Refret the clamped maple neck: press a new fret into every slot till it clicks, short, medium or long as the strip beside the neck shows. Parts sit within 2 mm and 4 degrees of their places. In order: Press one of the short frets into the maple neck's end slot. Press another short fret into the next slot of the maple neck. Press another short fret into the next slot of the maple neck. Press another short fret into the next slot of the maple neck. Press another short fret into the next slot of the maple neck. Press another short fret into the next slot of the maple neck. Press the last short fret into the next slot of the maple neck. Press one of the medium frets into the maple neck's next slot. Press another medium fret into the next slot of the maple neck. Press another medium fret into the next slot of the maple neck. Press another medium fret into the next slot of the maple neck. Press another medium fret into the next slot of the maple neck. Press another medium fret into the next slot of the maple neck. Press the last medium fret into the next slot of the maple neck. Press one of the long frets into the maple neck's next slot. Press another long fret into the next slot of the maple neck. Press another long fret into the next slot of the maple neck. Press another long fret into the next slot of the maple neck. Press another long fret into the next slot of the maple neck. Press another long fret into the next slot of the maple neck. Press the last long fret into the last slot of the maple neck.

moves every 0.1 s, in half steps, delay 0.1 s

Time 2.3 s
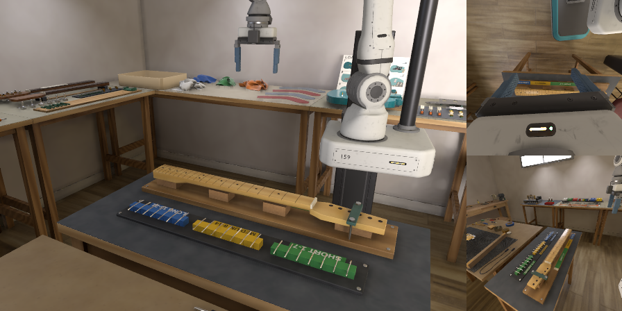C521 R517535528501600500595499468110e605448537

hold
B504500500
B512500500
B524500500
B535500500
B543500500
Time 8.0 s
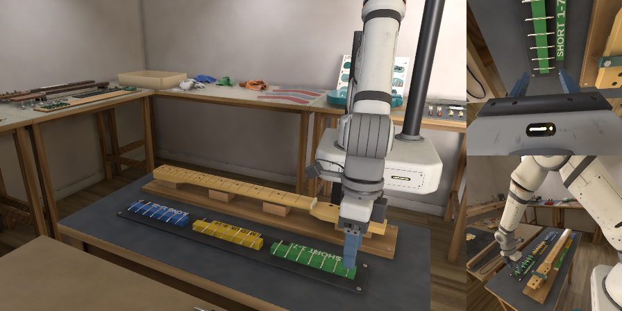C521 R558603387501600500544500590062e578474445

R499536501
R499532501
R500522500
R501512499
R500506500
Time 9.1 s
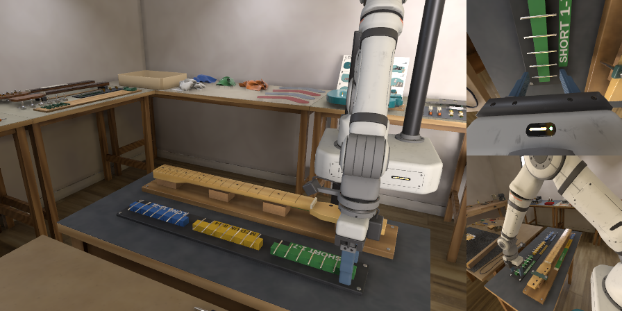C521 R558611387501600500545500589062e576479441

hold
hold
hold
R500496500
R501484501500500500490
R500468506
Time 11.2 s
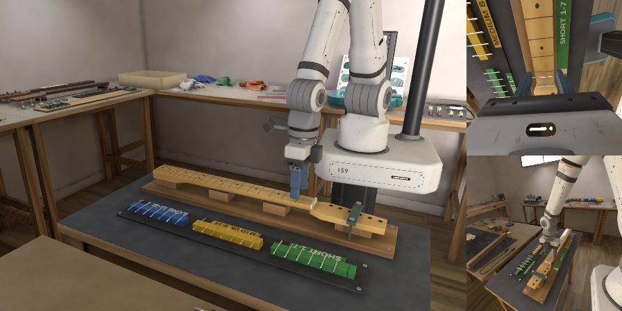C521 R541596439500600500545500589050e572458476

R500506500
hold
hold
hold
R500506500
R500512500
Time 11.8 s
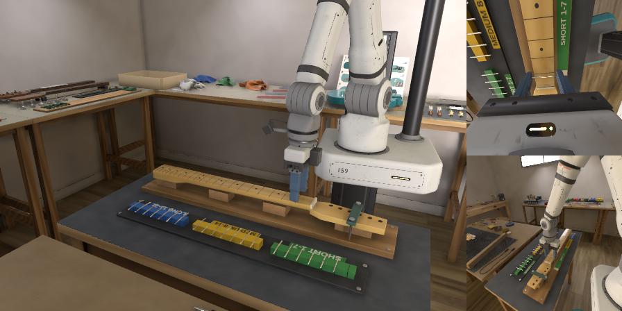C521 R541597439500600500545500589050e571458475

R500518500
R500516500
R500514500
R503510500
R500508500
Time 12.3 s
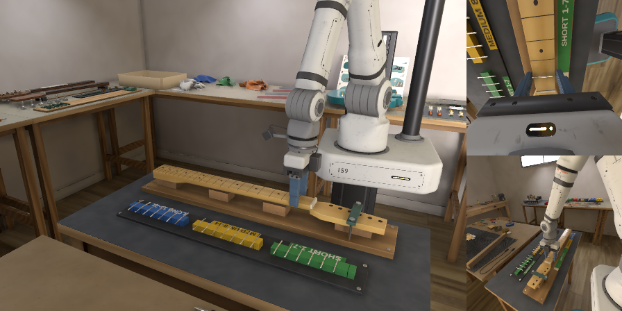C521 R541601439500600500545500589050e569460473

hold
hold
R500512500
R500516500
R500518500
R500520500
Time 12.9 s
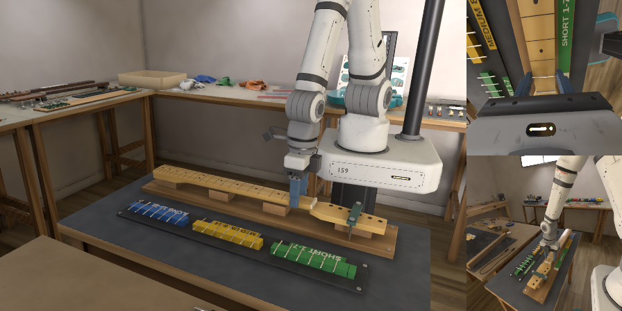C521 R541602439500600500545500589050e569460472

R500520500
hold
hold
hold
R500506500
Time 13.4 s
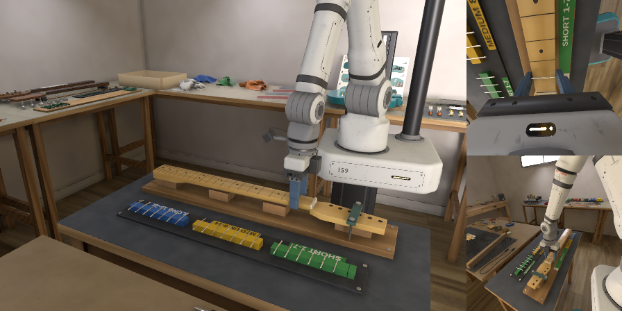C521 R541602439500600499545501589050e568461471

R500500500
R500496500
hold
hold
R500494500500500500512
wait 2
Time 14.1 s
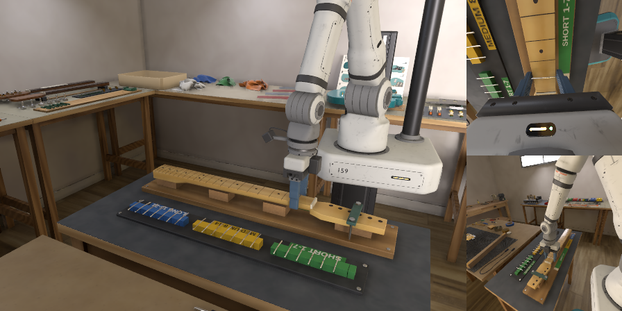C521 R541602439500600500545500589050e569461472

hold
hold
hold
R500498500
R501484499
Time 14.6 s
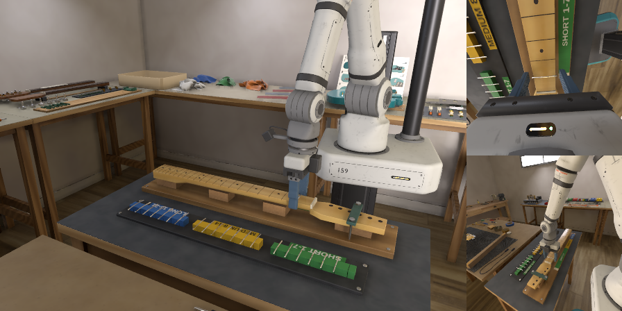C521 R541602439500600500545500589062e569460472

R503468492
R510464462
R518472430
R523488406
R524496401
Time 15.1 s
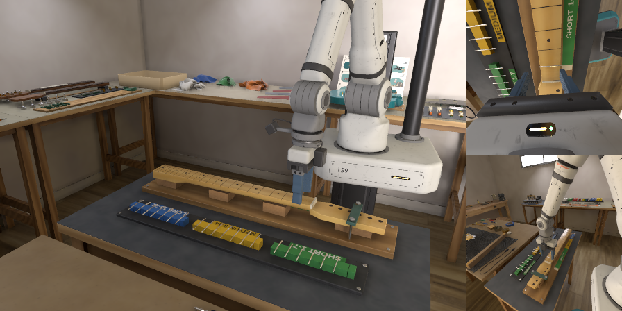C521 R542595432500600499545501589062e573459473

R525502403
R524506404
R523514403
R521520404
R521532410
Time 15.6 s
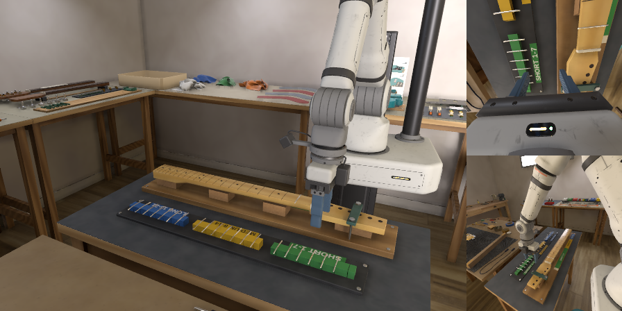C521 R548596407500600500545500589062e575465459

R521542418
R515554441
R508556465
R502544487
R500526497
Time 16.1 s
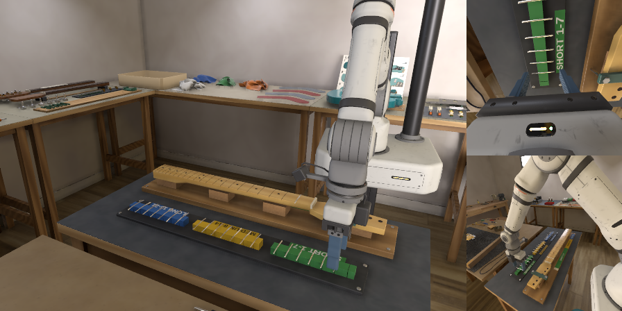C521 R552607390500600500545500589062e574476444

R501512501
R501506501
hold
hold
hold
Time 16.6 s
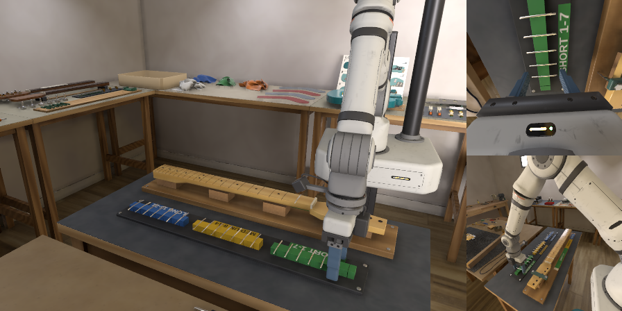C521 R552611389500600500545500589062e574478442

R500500500500500500481
hold
hold
hold
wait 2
R499492501500500500490
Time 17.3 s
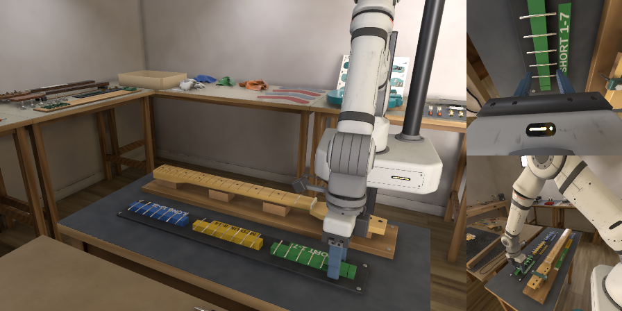C521 R552611389500600500545500589050e573478442

R499476501
R494458514
R488442537
R478442563
R469448583
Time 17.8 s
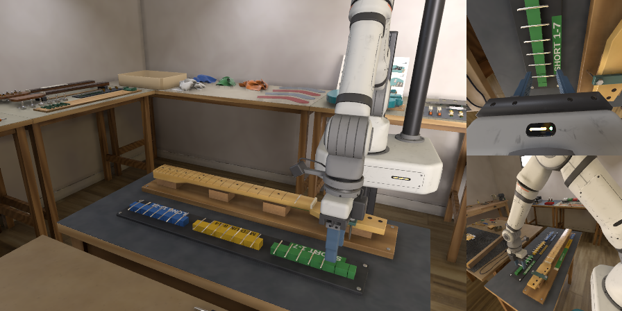C521 R551603394500600499545501589050e574473447

R466462594
R463472600
R463482603
R463488603
R463494603
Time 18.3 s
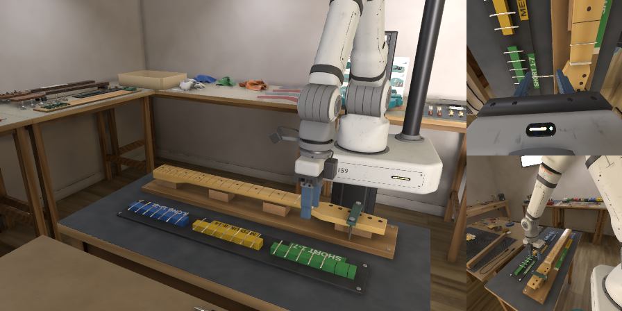C521 R542595418500600499545501589050e573463465

R462498601
R466506594
R471514579
R481520555
R490520527
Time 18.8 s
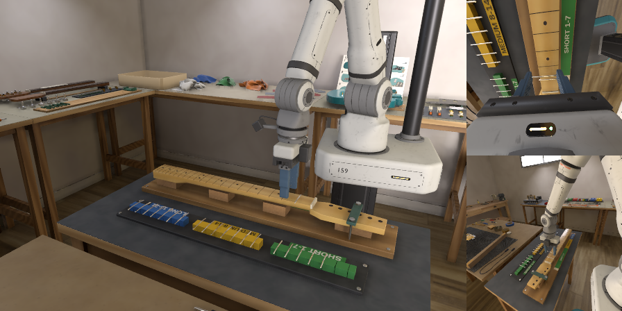C521 R534596440500600499545501589050e570459476

R498516507
R499508499
R500504500
hold
hold
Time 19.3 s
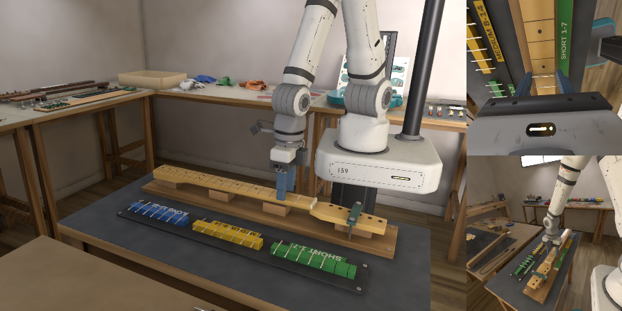C521 R533599442500600500545500589050e567460476

hold
R499506499
R499512499
R500514500
R500512500
R500512500
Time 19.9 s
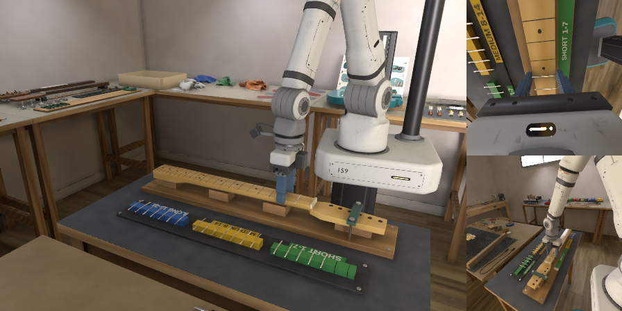C521 R533601442500600500545500589050e566461475

R500514500
R500516500
hold
R500506500
R500498500
R500494500
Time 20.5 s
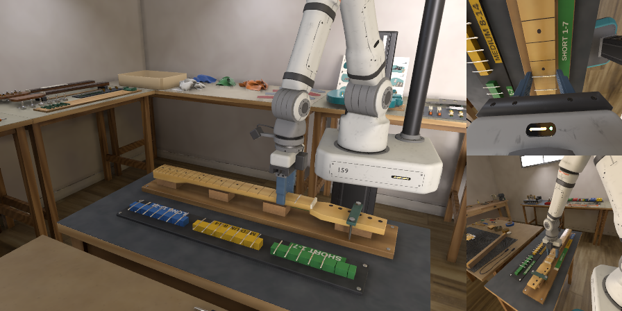C521 R533602442500600500545500589050e565461474

hold
hold
R500494500500500500512
hold
hold
hold
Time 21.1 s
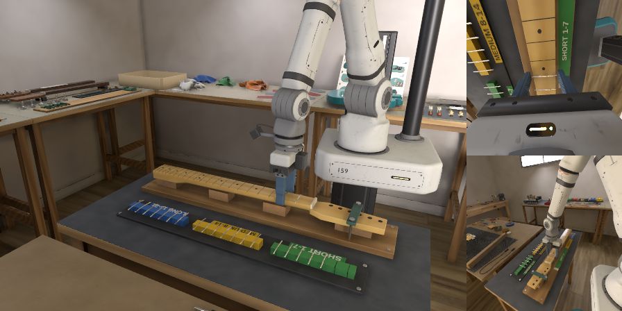C521 R533601442500600499545500589059e566461475

R500496500
R501482499
R503466492
R512466461
R519474428
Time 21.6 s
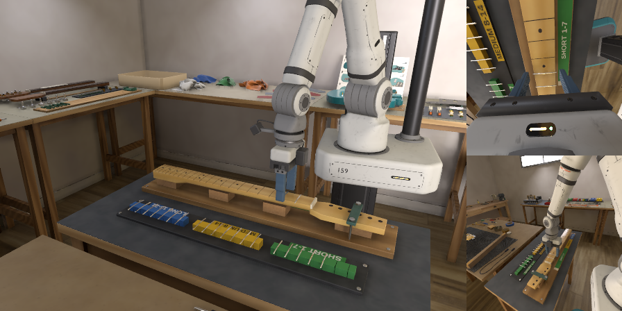C521 R534598442500600500545500589062e568459476

R527490404
R528498400
R528504400
R528508400
R527516401
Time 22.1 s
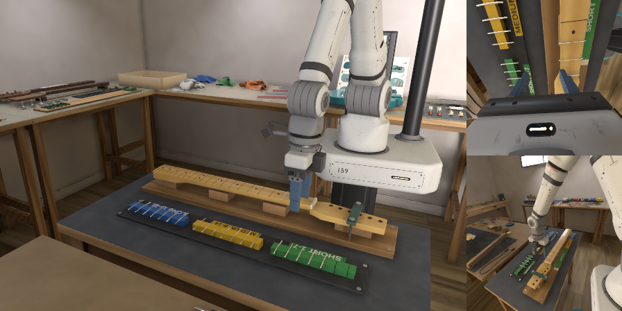C521 R539595420500600500545500589062e572462467

R527522404
R527532407
R524544415
R516556439
R509558463
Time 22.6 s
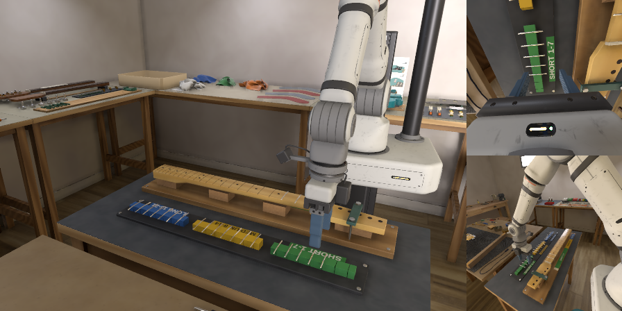C521 R546601397500600500545500589062e572471451

R503544486
R501526496
R501512501
R500506503
hold
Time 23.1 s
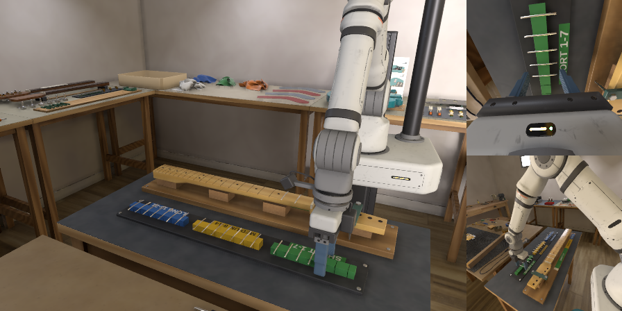C521 R547611392500600500545500589062e571478444

hold
hold
R500500500500500500481
hold
hold
hold
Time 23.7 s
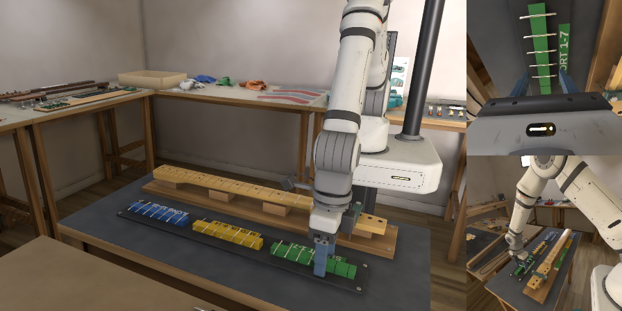C521 R547612392500600500545500589055e570478444

hold
hold
R500496500
R500484500500500500490
R497468506
R491450525
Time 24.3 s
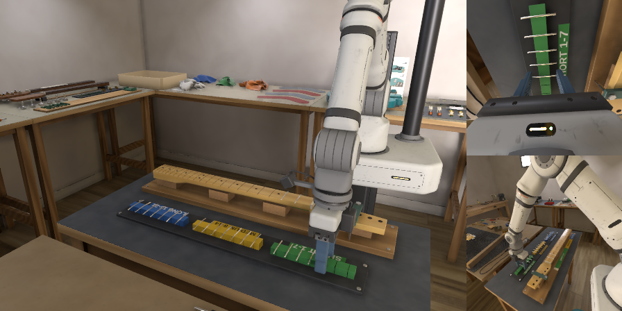C521 R547610392500600500545500589050e571478444

R482440551
R471442573
R463454591
R460470600
R459478604
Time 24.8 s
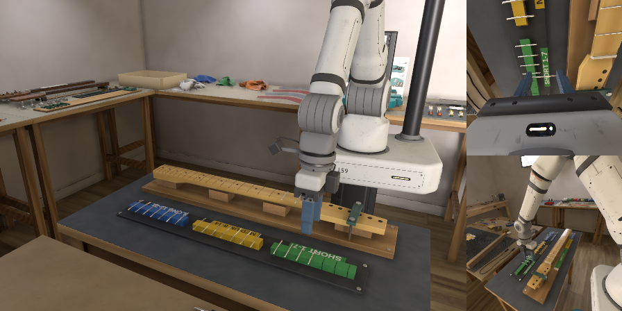C521 R541597408500600499545501589050e571467458

R459484604
R459490607
R460496606
R460502603
R465510587
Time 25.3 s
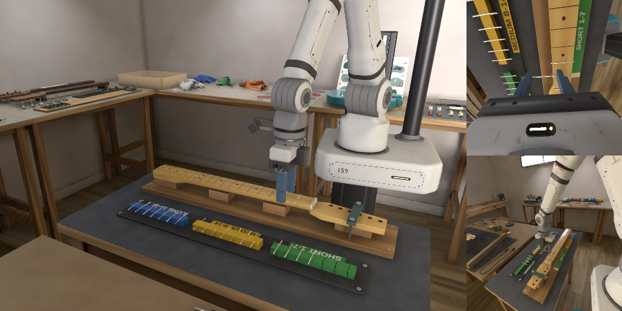C521 R531594434500600499545501589050e568460473

R472518569
R484520538
R494518514
R499512501
hold
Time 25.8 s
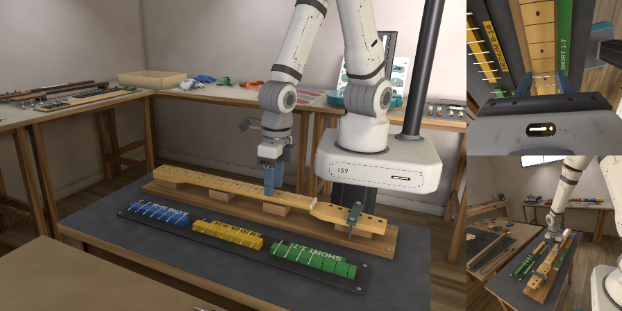C521 R526598446500600500545500589050e564460478

R500502500
hold
hold
R497506500
R496514501
R499516501
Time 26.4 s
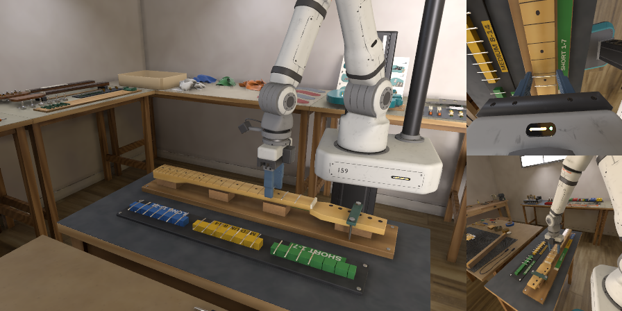C521 R526599446500600500545500589050e563461477

R500512500
R501512499
R500514500
R500516500
hold
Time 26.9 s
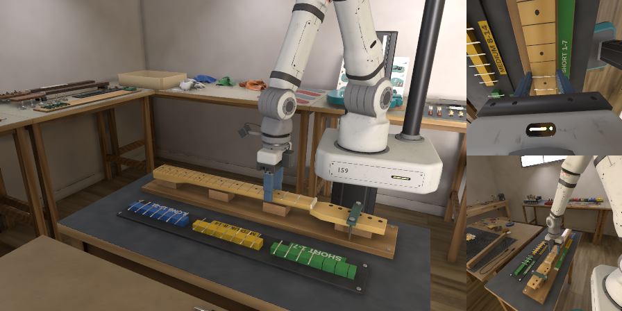C521 R526602446500600500545500589050e561462476

R499506499
R500500500
R500496500
hold
hold
R499494499500500500512
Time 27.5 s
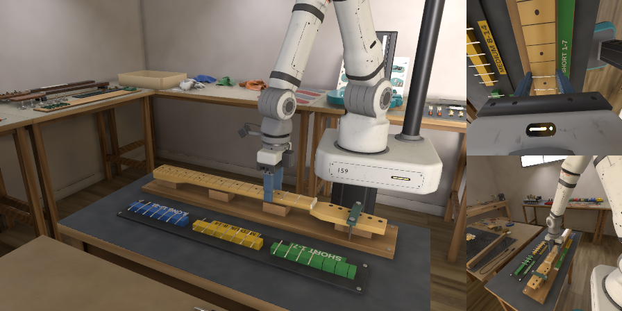C521 R526602446500600500545500589050e562462476

hold
hold
hold
R501498501
R501484499
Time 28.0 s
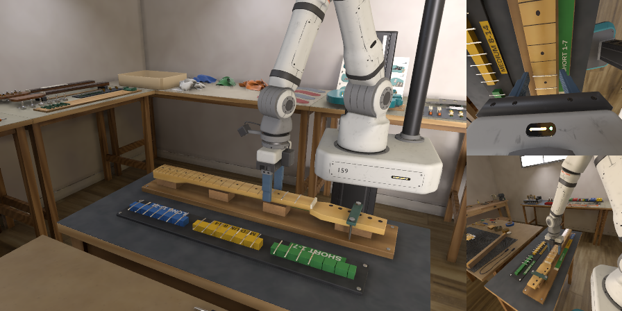C521 R526601446500600499545500589062e562461476

R503468492
R513464462
R522474428
R530488404
R531496397
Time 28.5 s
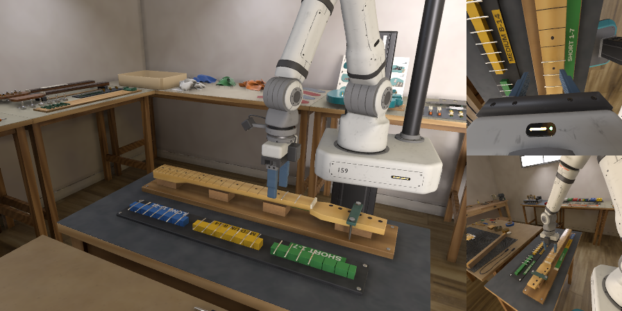C521 R529595436500600500545500589062e566460476

R533504399
R533508399
R531516400
R531522400
R530532404
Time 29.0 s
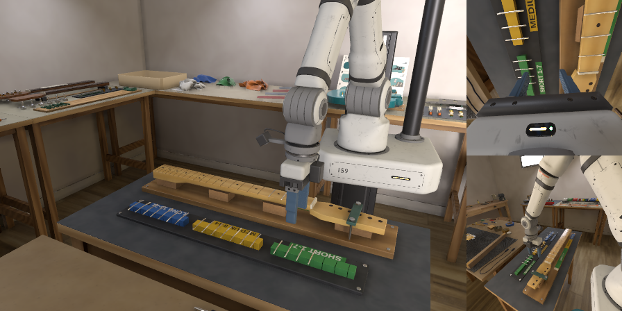C521 R536597411500600500545500589062e569465463

R527544413
R519554439
R510558465
R504544487
R501528496
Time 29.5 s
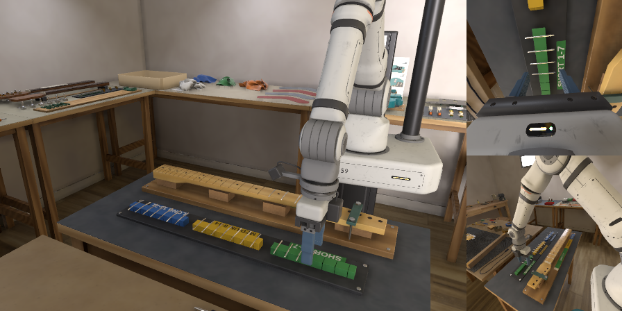C521 R541609395500600500545500589062e568476447

R500512500
R500506500
hold
hold
hold
R500500503500500500481
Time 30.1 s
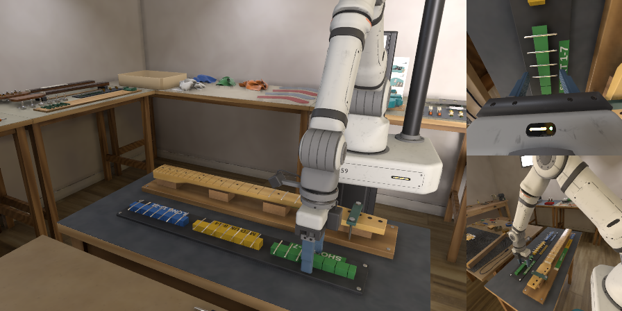C521 R542611395500600500545500589062e567478445

hold
hold
hold
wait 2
R500490500500500500490
R500476500
